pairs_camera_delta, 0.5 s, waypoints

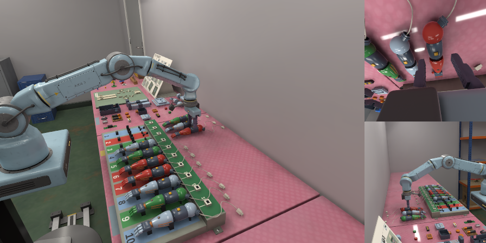R 41 -1 1062, 2 90 44, 39 39 -83, 48. Base. Camera 492, -3 -90 -44

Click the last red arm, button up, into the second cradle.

position x=+1 y=+12 z=+3 rotation rx=+0.4 ry=-0.1 rz=-0.5 grip=-5 | base forward=+0 left=+0 turn_left=+0.0
